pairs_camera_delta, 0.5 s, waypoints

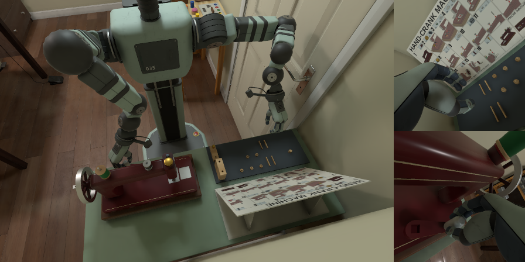R -271 126 772, 6 52 85, -72 62 -33, 10, tips 13 26 104, 21 49 105, 6 50 105, -8 34 48. L 291 -18 791, 1 55 84, -39 -77 51, 26, tips 13 -20 104, 20 -59 105, 5 -59 105, -8 -34 55. Base. Camera 849, 0 -53 -85

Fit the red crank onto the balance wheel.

R: position x=-29 y=-35 z=-68 rotation rx=+1.1 ry=+11.6 rz=-9.9 grip=-10 thumb thumb_x=+2 thumb_y=+18 thumb_z=-6 index index_x=-2 index_y=-9 index_z=-3 middle middle_x=-1 middle_y=-7 middle_z=-3 ring ring_x=+0 ring_y=+2 ring_z=-1 | L: position x=-1 y=-1 z=+0 rotation rx=+0.0 ry=+0.0 rz=+0.0 grip=+1 thumb thumb_x=+0 thumb_y=+0 thumb_z=+0 index index_x=+0 index_y=-1 index_z=+0 middle middle_x=+0 middle_y=+0 middle_z=+0 ring ring_x=+0 ring_y=+0 ring_z=+0 | base forward=+0 left=+0 turn_left=+0.0
